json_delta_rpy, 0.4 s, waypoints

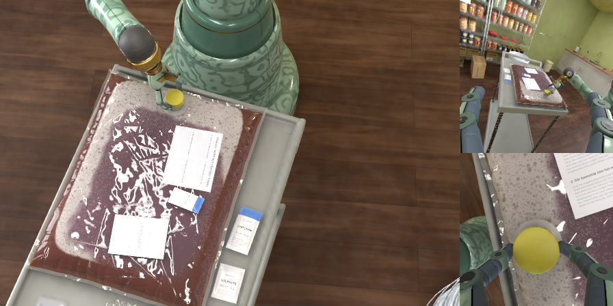R 214 -411 868, 36 9 -93, 24 -97 0, 34, tips 0 -23 96, 0 22 97. L 341 69 1147, 10 -99 -7, -94 -12 32, 83, tips 0 50 96, 0 -49 97. Camera 721 -816 2097, -25 29 -92, 76 65 0

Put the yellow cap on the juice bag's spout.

{"right": {"position": {"x": 0.0, "y": 0.0, "z": 0.1}, "grip": 0.56, "thumb": {"thumb_x": 0.0, "thumb_y": -7.4, "thumb_z": 0.0}, "index": {"index_x": 0.0, "index_y": 8.0, "index_z": 0.1}}, "left": {"position": {"x": -0.2, "y": 0.0, "z": 0.1}, "rotation": {"roll": 0.0, "pitch": -0.1, "yaw": 0.0}}}
